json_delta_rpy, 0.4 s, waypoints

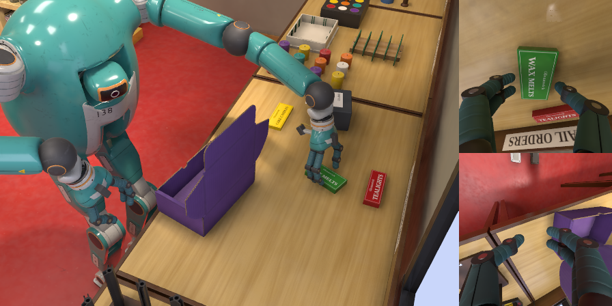R 405 -252 124, 11 36 -93, -5 93 36, 36, tips 0 -27 145, 12 26 147, -12 25 146. L 712 220 32, 25 -4 -97, 18 98 1, 64, tips 0 40 145, 12 -40 147, -12 -41 147. Base. Camera 1012 -659 933, -43 59 -68, 82 58 -1

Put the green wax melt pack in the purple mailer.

{"right": {"position": {"x": 0.2, "y": -0.3, "z": -0.1}, "rotation": {"roll": 0.0, "pitch": 0.1, "yaw": 0.0}, "grip": 0.29, "thumb": {"thumb_x": 0.0, "thumb_y": 0.1, "thumb_z": 0.1}, "index": {"index_x": 0.0, "index_y": 0.2, "index_z": 0.2}, "middle": {"middle_x": 0.0, "middle_y": 0.4, "middle_z": 0.1}}, "left": {"position": {"x": 0.0, "y": 0.0, "z": -10.0}, "rotation": {"roll": 0.0, "pitch": -0.1, "yaw": 0.0}, "grip": 0.56, "thumb": {"thumb_x": 0.0, "thumb_y": 4.3, "thumb_z": -0.1}, "index": {"index_x": 0.0, "index_y": -3.1, "index_z": -0.2}, "middle": {"middle_x": 0.0, "middle_y": -1.7, "middle_z": 0.0}}, "base": {"forward": 0.0, "left": 0.1, "turn_left": 0.0}}
